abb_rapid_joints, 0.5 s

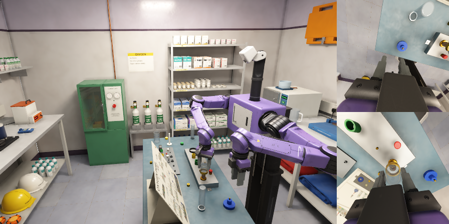R joints 98 -5 73 81 -53 -88 -122, 425 124 120, 0 0 -100, -78 63 0, 44. L joints 147 96 40 129 -48 -122 77, 371 371 201, 0 0 -100, 0 -100 0, 36. Torso joints 828. Base. Camera 850 1047 792, -22 -92 -32, -97 23 -1
T_ROB_R: MoveAbsJ [97.8,-4.5,73.3,81.0,-53.5,-88.4,-122.2], vmax, fine, tool0;
T_ROB_R: g_MoveTo 43.9;
T_ROB_L: MoveAbsJ [147.0,95.8,39.8,128.6,-47.6,-122.0,77.1], vmax, fine, tool0;
T_ROB_L: g_MoveTo 35.9;
Set_torso [827.9];
Set_base [0.0,0.0,0.0];

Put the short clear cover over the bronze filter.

T_ROB_R: MoveAbsJ [94.1,-5.4,71.7,79.4,-58.0,-85.6,-125.1], vmax, fine, tool0;
T_ROB_R: g_MoveTo 33.9;
T_ROB_L: MoveAbsJ [147.0,95.8,39.8,128.7,-47.5,-122.0,77.2], vmax, fine, tool0;
